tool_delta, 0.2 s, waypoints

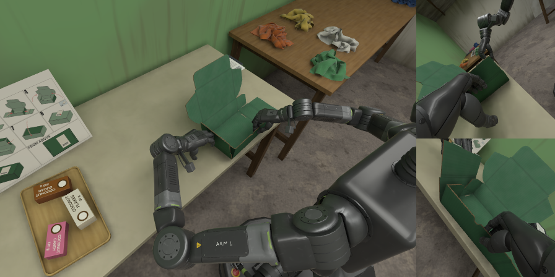R 300 809 678, -10 99 4, -91 -11 40, 0, tips 17 43 124, 21 56 126, 2 50 124, -12 46 121, -27 50 109. L 58 785 540, 26 94 23, -71 35 -61, 71, tips 15 -4 124, 21 -88 125, 4 -91 125, -12 -89 122, -27 -89 109. Base. Camera 1644, 8 79 61, 100 -10 0

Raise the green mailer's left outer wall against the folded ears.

R499501511502500500500t504539476i498476488m502491495r501498499l499501500 L502485491514501501491t500495500i500503500m500505500r500504500l500503500 B500500500
